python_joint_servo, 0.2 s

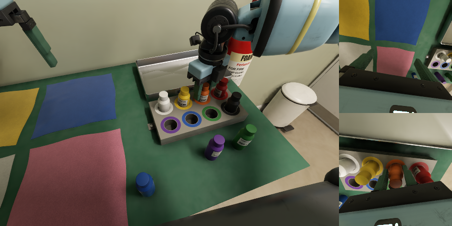R joints 140 39 -105 100 -78 83 -147, 533 -191 58, -1 0 -100, 43 -90 -1, 39. L joints 136 38 -73 90 100 -114 55, 537 227 221, 0 0 -100, 0 -100 0, 110. Torso joints 296. Base. Head -12 52. Camera 221 -16 390, 60 -13 -79, -21 -98 0
right.servo_j([2.440, 0.676, -1.836, 1.744, -1.367, 1.447, -2.561])
right.gripper.move(0.039)
left.servo_j([2.375, 0.670, -1.271, 1.562, 1.747, -1.998, 0.957])
left.gripper.move(0.110)
torso.move(0.296)
base.move(0.000, 0.000, 0.000)
head.move(-0.210, 0.906)

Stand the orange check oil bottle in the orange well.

right.gripper.move(0.050)
